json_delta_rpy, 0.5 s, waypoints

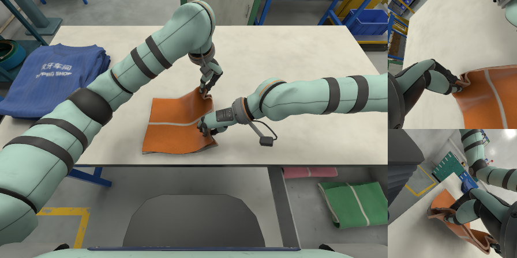R 356 -36 875, 0 25 -97, 0 97 25, 1, tips 11 28 105, 15 41 105, 3 41 106. L 499 -35 903, -18 28 -94, -49 80 33, 1, tips 14 -27 106, 20 -41 105, 7 -41 107. Base. Head 0 53. Camera 159 -1 1297, 45 0 -89, 0 -100 0

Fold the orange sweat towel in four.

{"right": {"position": {"x": -0.6, "y": 34.1, "z": 32.8}, "rotation": {"roll": -10.4, "pitch": 0.1, "yaw": 0.0}, "grip": 0.00, "thumb": {"thumb_x": 3.5, "thumb_y": 21.0, "thumb_z": -7.7}, "index": {"index_x": 1.5, "index_y": -12.7, "index_z": -5.4}, "middle": {"middle_x": 0.4, "middle_y": -6.0, "middle_z": -3.3}}, "left": {"position": {"x": 3.1, "y": 31.1, "z": 12.4}, "rotation": {"roll": -6.7, "pitch": -3.2, "yaw": -11.7}, "grip": 0.00, "thumb": {"thumb_x": -0.3, "thumb_y": -24.5, "thumb_z": -9.1}, "index": {"index_x": -4.3, "index_y": 9.9, "index_z": -4.6}, "middle": {"middle_x": -2.6, "middle_y": 8.4, "middle_z": -4.8}}, "base": {"forward": 0.4, "left": 0.0, "turn_left": 0.0}, "head": {"pan": -0.2, "tilt": 0.0}}
